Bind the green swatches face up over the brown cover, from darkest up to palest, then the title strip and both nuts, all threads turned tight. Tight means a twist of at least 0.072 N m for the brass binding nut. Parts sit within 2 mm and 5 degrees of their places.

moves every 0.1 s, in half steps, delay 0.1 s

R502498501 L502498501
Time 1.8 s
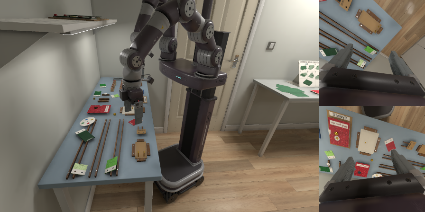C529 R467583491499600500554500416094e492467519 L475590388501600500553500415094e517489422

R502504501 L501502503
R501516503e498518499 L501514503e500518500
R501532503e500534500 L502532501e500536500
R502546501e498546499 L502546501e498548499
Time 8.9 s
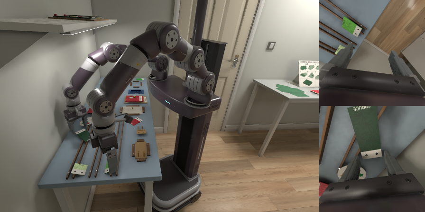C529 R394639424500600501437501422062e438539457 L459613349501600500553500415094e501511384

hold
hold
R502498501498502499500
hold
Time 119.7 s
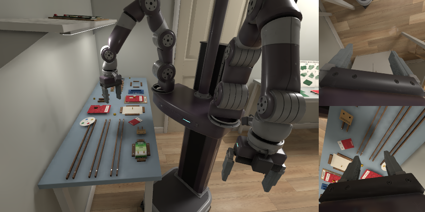C529 R442594432500600499433499426061e484485449 L561594319500600500597500474094e567486367

hold
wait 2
R500500500
hold
hold
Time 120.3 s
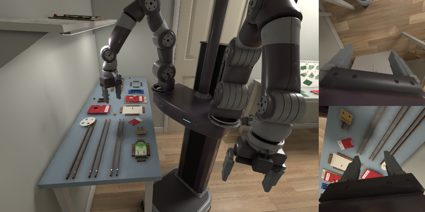C529 R442595432499600500433499426061e484485449 L561594319500600500597500474094e567486367

R500498500
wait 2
B498495498
B495486495
B492475492
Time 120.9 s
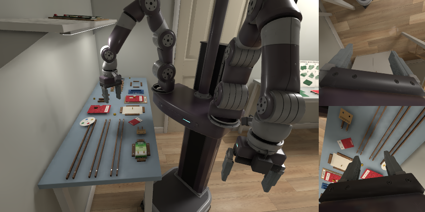C529 R441594432499600500433499426061e484485450 L561594319500600500596500474094e567486367

B488465488
B485456485
B482449482
B480444481
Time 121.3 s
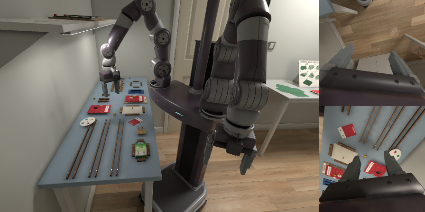C529 R435595453499600500430499428061e479485465 L549594335500600500595500470094e559486381

B478438479
B477435478
B476434477
B476435477
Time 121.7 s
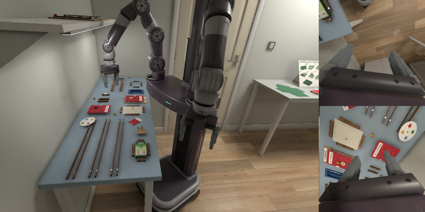C529 R426595485499600500426499433061e471485494 L533594360500600500593500464094e546486404

B477437478
B479441480
B481446482
B484453484
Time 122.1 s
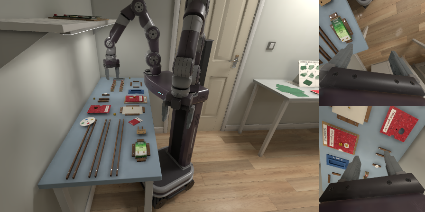C529 R419595519499600499422499438061e465485525 L518594388500600500591500458094e534486431

B486461486
B490471489
B493480493
B497490497
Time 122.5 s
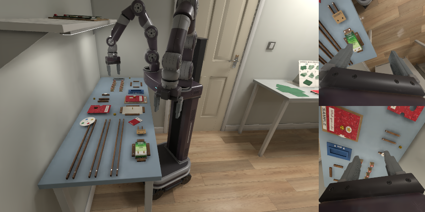C529 R416595539499600499420499441061e462485545 L511593404500600500589500455094e527486448

hold
hold
hold
hold
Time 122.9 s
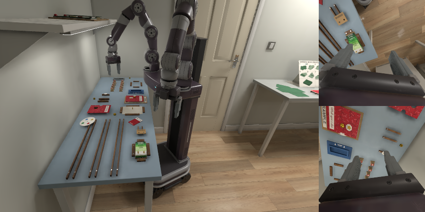C529 R416595540499600500419499441061e461485548 L510594405500600500589500455094e526486450

hold
L496506507500496500468
L488518511500492500500
L475534520500488500500
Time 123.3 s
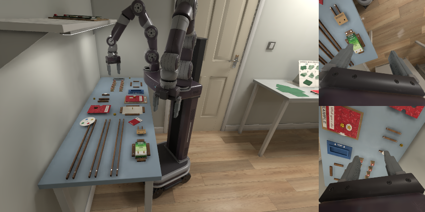C529 R416595540499600500419499441061e461485548 L510594405500600500590500456092e526486450

L464546531500482500500
L452558543500474500500
L441566552499468502500
L436574556499464502500
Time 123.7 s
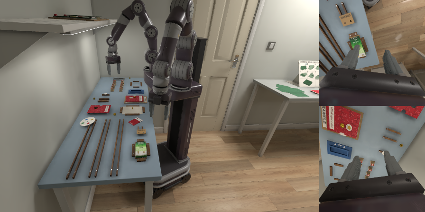C529 R416595540499600500419499441061e461485548 L502604411501600500595499468062e521489447

L433576557501464503500
L434574555501464503500
L437572555501466503500
L446564548501470503500
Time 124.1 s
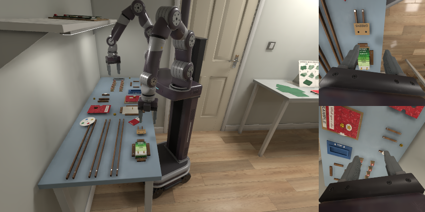C529 R416595540499600500419499441061e461485548 L487621424501600500600499496062e507497442

L455554540501476503500
L468538527501484503500
L481524519501490503500
L492510509
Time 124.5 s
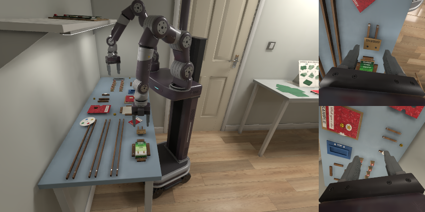C529 R416595540499600500419499441061e461485548 L480631430501600500599499510062e494506441

L500502504499498502500
hold
hold
L506516499
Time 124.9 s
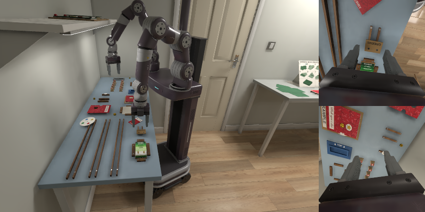C529 R416595540499600500419499441061e461485548 L478633432500600499599500513062e493507442

L509534496
L509542496
L506538499
Re500498500 L504528500e497528493
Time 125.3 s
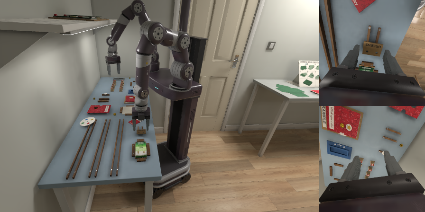C529 R416595540499600500419499441061e461485548 L480639431500600500599500513062e491512439

L502514501e503516499
L502504501e503506499
Le501500498
hold
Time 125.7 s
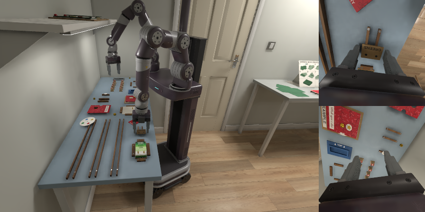C529 R416595540499600500419499441061e461485548 L480643431500600500599500513062e490516438

hold
hold
hold
L501500498
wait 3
L502498501500500500485
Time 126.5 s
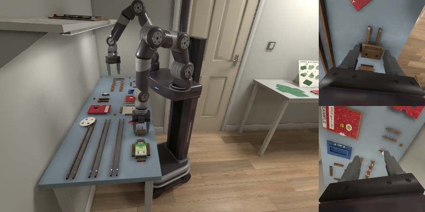C529 R416595540499600500419499441061e461485548 L480643431500600500599500513062e490516438

hold
hold
L502498501502502501493
hold
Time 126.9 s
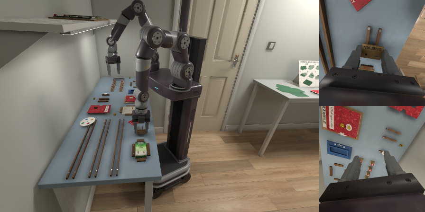C529 R416595540499600500419499441061e461485548 L480643431500600500599500513052e490516438

L503498499500500500500
hold
hold
hold
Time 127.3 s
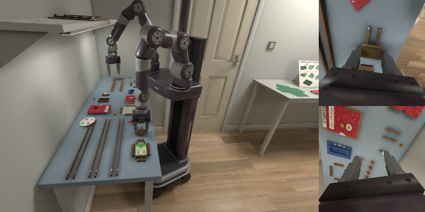C529 R416595540499600500419499441061e461485548 L480643431500600500599500512052e490516438

L502486501
L502470497
L504454479
L505448458
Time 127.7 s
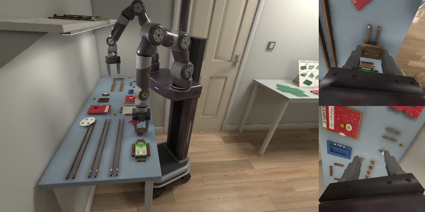C529 R416595540499600500419499441061e461485548 L480639430500600500599500512052e491514438

L507454429
L511468405
L511490398
L510506407
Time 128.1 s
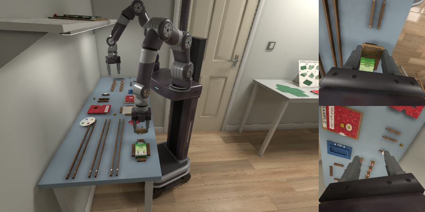C529 R416595540499600500419499441061e461485548 L481631414500600501599500512052e498508434

L508512432
L506508457
L503504481
hold
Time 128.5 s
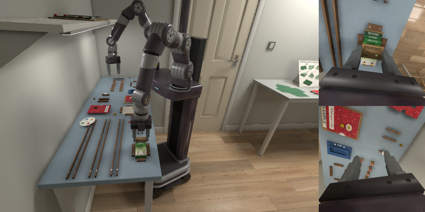C529 R416595540499600500419499441061e461485548 L482633401500600500599500512052e500512426

hold
hold
L502500489
L504502474
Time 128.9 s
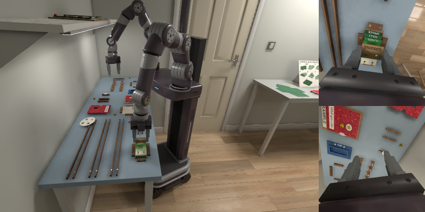C529 R416595540499600500419499441061e461485548 L482633401500600500599500512052e500512426

L506504464
L508506458497500501500
L507508459
L505506465
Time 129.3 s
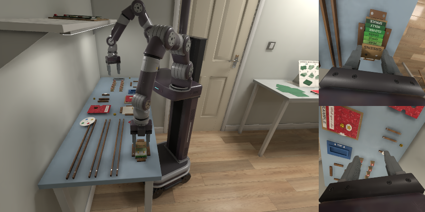C529 R416595540499600500419499441061e461485548 L483634393500600500599500512052e501515422

L504506479
L502504489
hold
hold
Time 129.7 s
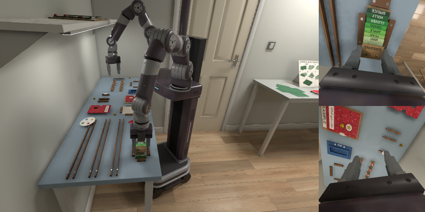C529 R416595540499600500419499441061e461485548 L484636389500600499599500512052e502517419

L502498501
hold
L502500501
L502502501
L502506501
L502508501
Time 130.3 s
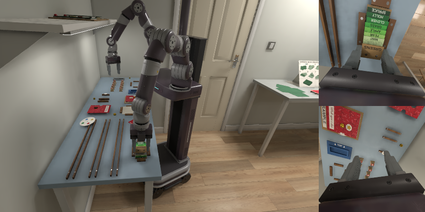C529 R416595540499600500419499441061e461485548 L484636389500600499599500512052e502518418

L501510503
L501510503
L502510501
hold
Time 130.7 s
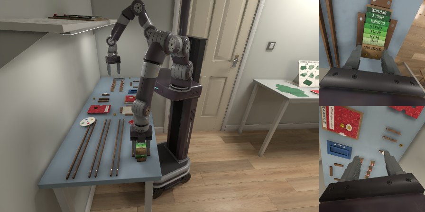C529 R416595540499600500419499441061e461485548 L484639389500600499599500512052e501519418

L502500501
hold
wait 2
L502500501502500501511
hold
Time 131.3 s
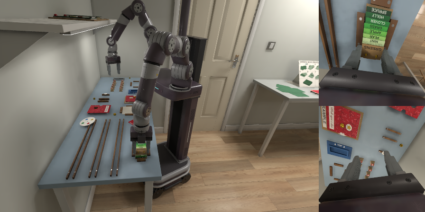C529 R416595540499600500419499441061e461485548 L484639389500600499599500512052e501520417

hold
hold
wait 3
R502502511500502500465 L501482503
R503506525 L501464503
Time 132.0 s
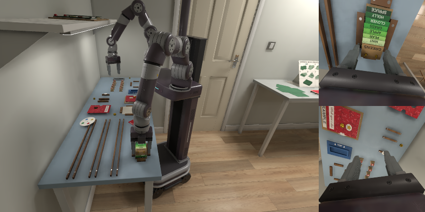C529 R416595540499600500419499441061e461485548 L484640389500600500599500512063e501520417

R505510548500506500500 L502436504
R508516569500508500500 L505416508
R509522594500510500500 L509398515
R510528611500512500500 L514388526
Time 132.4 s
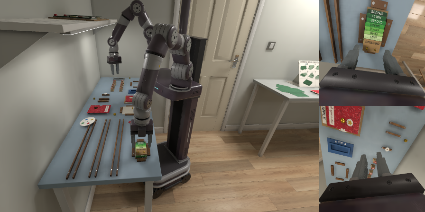C529 R416597548499600500417499444026e460486551 L484628389499600500599501512063e504512422

R511532621502514501500 L517386532
R513534622502516501500 L519390533
R513538622503516499500 L521406535
R512540623503514499500 L520424532
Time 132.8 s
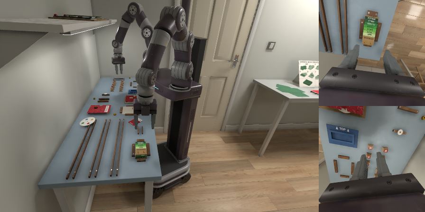C529 R418604572499600499412499452026e455489562 L487605395499600499599501512063e512496436

R512542623503514499500 L516452524
R512544623502516501500 L511476516
R510544622503516499500
R510544622504514500500
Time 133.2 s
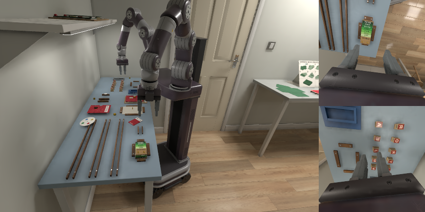C529 R420613598500600498408499462026e450496578 L490594400499600499599501512063e517490445

R512544623504514500500
R512542623503516499500
R512540623503516499500 L503498499
R510538625503514499500
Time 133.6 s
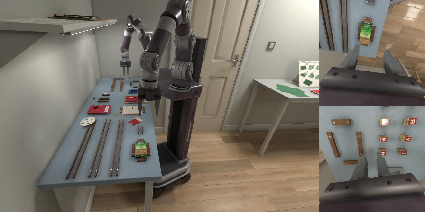C529 R422622623500600498404500472026e448507595 L490594400500600500599500512063e517490445

R510534622504514500500
R510530615503514502500
R509524601502512501500
R507518583503510499500
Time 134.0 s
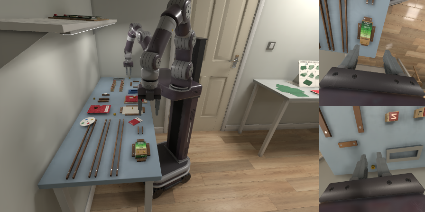C529 R424629649500600499402500482026e449521610 L490594400500600500599500512063e518490445

R506512558
R504508535503504499500
R501502517
R501500503502502501500
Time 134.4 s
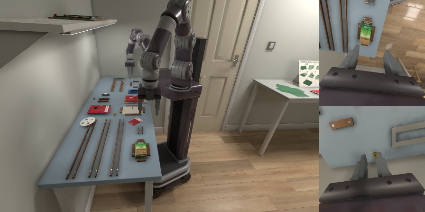C529 R425632661500600499401500487026e450530616 L490594400500600500599500512063e518490445

hold
hold
hold
hold
hold
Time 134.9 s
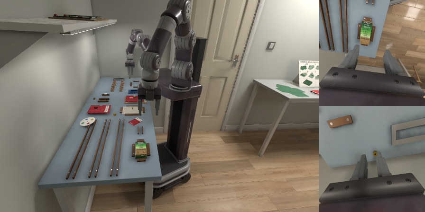C529 R425633662500600500401500488026e450531617 L490594400500600500599500512063e518490445

R499496497 L502502497
hold
hold
hold
R498510503
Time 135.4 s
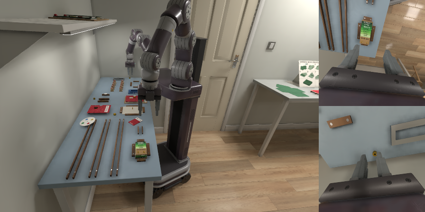C529 R425633662500600500401500488026e450530616 L490594400500600500599500512063e517490444

R493522507500498500500
R491530506
R491534506
R495534504
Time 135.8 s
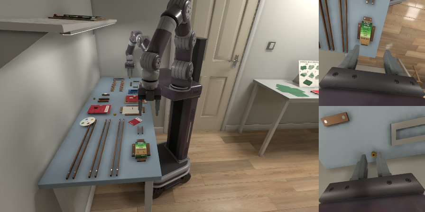C529 R423637663500600499401500487026e449535618 L490594400500600500599500512063e517490444

R499532502 L501500498
R500522500502498501500
R501512498
R501504498
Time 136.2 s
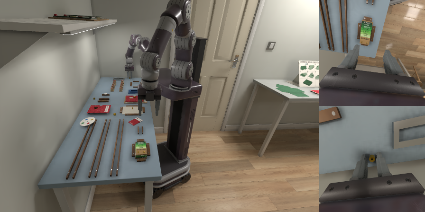C529 R422643664500600499401500487026e448541619 L490594400500600500599500512063e517490444

hold
hold
R503500499500500500483
hold
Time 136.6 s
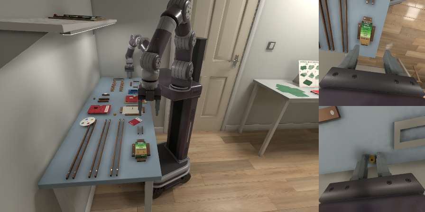C529 R422644664500600500401500486026e448541619 L490594400500600500599500512063e517490444

R501500498
hold
R501500498500500500494
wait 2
R501486498 L501500498500506500500
R501470498 L501500498500514500500
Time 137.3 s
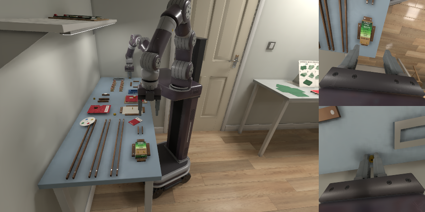C529 R422644664500600500401500486014e448541619 L490594400500600500599500512063e517490444

R501448491500498500500 L501500498500526500500
R501434479500496500500 L502500497500538500500
R499430457500488500500 L502500497500552500500
R498438432498482499500 L501500498500560500500
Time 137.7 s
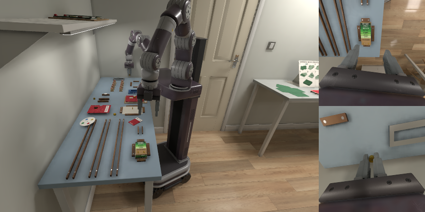C529 R422635663500600501401500485014e449533617 L490594400500600500600500495063e517490444

R498458406498474499500 L500500500500556500500
R498478385498468499500 L501500498500546500500
R500490370498464499500 L501498498500532500500
R501494363497462501500 L501498498500520500500
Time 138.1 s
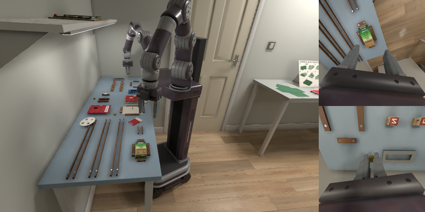C529 R422626642500600501406500465014e448517606 L490594400500600500589500454063e517490444

R503498362497460501500 L501500498
R503498365498460499500
R503498365498460499500
R503498365497462501500
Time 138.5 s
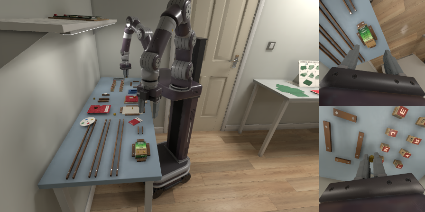C529 R422626614500600501420501440014e446508593 L490594400500600499586500449063e517490445

R506498364497462501500
R508498365498460499500
R508498365498460499500
R509498363497460501500
